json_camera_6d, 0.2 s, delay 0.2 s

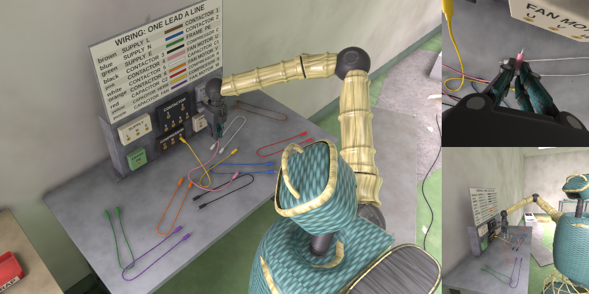R -23 -57 1609, -3 68 73, 74 -48 47, 10. Base. Camera 1193, 0 -70 -72
{"arm": {"position": [-0.023, -0.057, 1.609], "rotation": [-0.672, -0.554, 0.492, 0.741, -0.479, 0.471], "gripper": 0.010}, "base": [0.000, 0.000, 0.000]}

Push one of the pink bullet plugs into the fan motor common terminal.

{"arm": {"position": [-0.041, -0.065, 1.619], "rotation": [-0.677, -0.568, 0.468, 0.735, -0.487, 0.473], "gripper": 0.000}, "base": [0.000, 0.000, 0.000]}
